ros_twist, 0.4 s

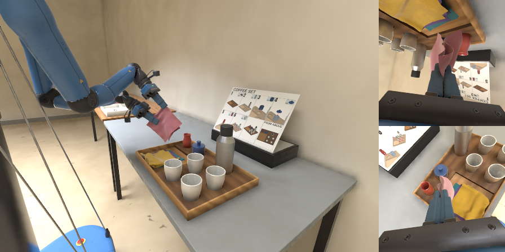R 542 -42 1063, 48 -48 -73, -70 -71 0, 2. L 513 -13 978, 60 -59 -54, 71 71 1, 6. Base. Camera 172 -850 1233, 52 80 -30, 84 -54 2

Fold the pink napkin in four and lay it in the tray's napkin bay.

right_twist: {linear: {x: 0.001, y: -0.038, z: -0.008}, angular: {x: 0.18, y: 0.10, z: -0.23}}
right_gripper: {position: 0.001}
left_twist: {linear: {x: 0.001, y: -0.018, z: 0.001}, angular: {x: 0.17, y: 0.10, z: -0.22}}
left_gripper: {position: 0.006}
cmd_vel: {linear: {x: 0.000, y: 0.000}, angular: {z: 0.000}}
